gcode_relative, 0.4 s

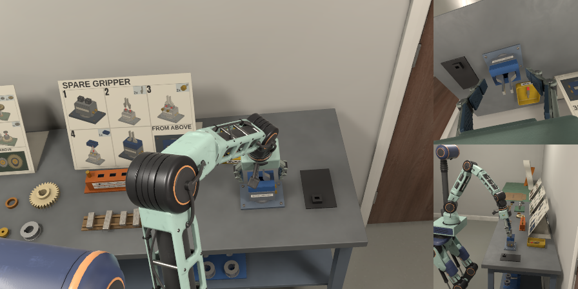R 548 -91 983, 28 3 -96, -12 99 -1, 99. Camera -206 -157 2002, 64 15 -75, 11 -99 -10

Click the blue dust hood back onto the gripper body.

G91 G1 X-46.5 Y-5.2 Z66.0 A0.0 B0.0 C0.0 S109.8
